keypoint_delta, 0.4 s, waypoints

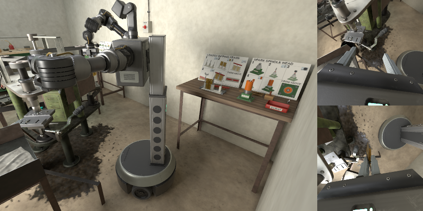R -515 270 1282, -1 100 0, 100 1 -10, 8. L -618 327 872, -41 63 65, 91 36 22, 79. Base. Camera 1330, 0 44 90, 100 0 0

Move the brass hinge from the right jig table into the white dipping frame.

R500500500508499499492499500 L500500500 B428501489
